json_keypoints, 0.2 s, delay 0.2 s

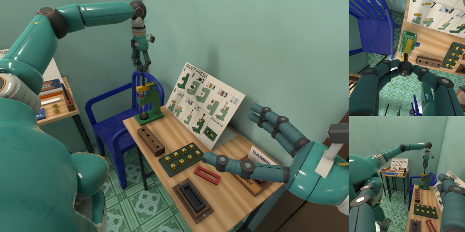R 400 -148 453, -22 97 -7, 97 23 3, 126, tips 0 -75 146, 12 74 147, -12 74 147. L 486 481 312, -3 0 -100, 21 -98 -1, 24, tips 0 19 144, 12 -21 146, -12 -22 146. Base. Camera 191 -274 670, 41 65 -63, 85 -53 0
{"right": {"points": [427.0, -264.2, 461.3, 329.0, -164.0, 450.7, 471.3, -131.0, 455.4], "thumb": [0.0, -74.9, 145.6], "index": [11.5, 73.6, 146.7], "middle": [-11.5, 73.6, 146.7]}, "left": {"points": [489.9, 480.4, 432.3, 490.9, 459.3, 312.1, 481.7, 501.8, 312.5], "thumb": [0.0, 19.4, 143.7], "index": [11.5, -20.9, 145.8], "middle": [-11.5, -21.6, 145.5]}, "base": [0.0, 0.0, 0.000]}

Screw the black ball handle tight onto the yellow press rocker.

{"right": {"points": [426.8, -264.3, 461.5, 328.9, -164.2, 450.9, 471.1, -131.1, 455.6]}, "left": {"points": [487.4, 478.0, 432.5, 477.2, 468.1, 312.5, 491.8, 492.8, 312.7], "thumb": [0.0, -2.4, 134.8], "index": [11.5, -2.0, 139.8], "middle": [-11.5, -2.8, 139.6]}}
